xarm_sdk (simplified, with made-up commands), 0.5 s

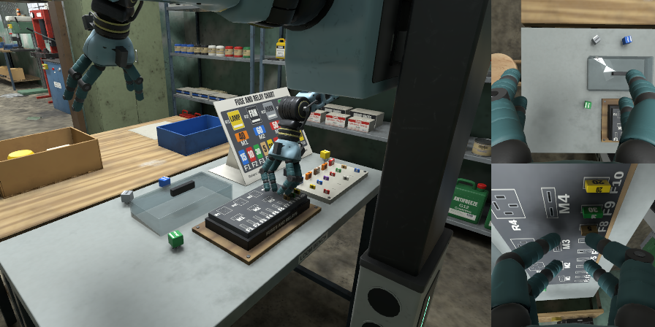R 240 -47 89, -7 37 -93, -100 -3 6, 26, tips 19 -21 131, 19 21 130, -19 21 131, -19 -21 131. L 436 295 367, 45 0 -89, 0 -100 0, 112, tips 19 66 131, 19 -66 131, -19 -66 131, -19 66 131. Base. Camera -220 600 491, 62 -69 -38, -74 -67 0
right.set_servo_cartesian([240.5, -46.7, 88.9, 176.1, 21.8, -89.9])
right.set_gripper_position(197)
right.move_thumb(18.6, -21.3, 130.9)
right.move_index(18.6, 20.8, 130.0)
right.move_middle(-18.6, 20.9, 130.9)
right.move_ring(-18.6, -21.3, 131.1)
left.set_servo_cartesian([435.5, 294.9, 367.3, 179.9, -26.9, 0.0])
left.set_gripper_position(850)
left.move_thumb(18.6, 66.1, 131.0)
left.move_index(18.6, -66.1, 131.0)
left.move_middle(-18.6, -66.1, 131.0)
left.move_ring(-18.6, 66.1, 131.0)
base.move(0.0, 0.0, 0.0)

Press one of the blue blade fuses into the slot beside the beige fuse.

right.set_servo_cartesian([240.2, -135.7, 112.9, 177.9, 22.0, -89.7])
right.set_gripper_position(207)
right.move_thumb(18.5, -21.4, 130.9)
right.move_index(18.6, 22.2, 131.3)
right.move_middle(-18.6, 20.6, 130.4)
right.move_ring(-18.6, -21.3, 130.6)
left.set_servo_cartesian([435.6, 294.3, 367.9, 179.9, -26.9, 0.0])
base.move(0.0, -0.1, 0.0)
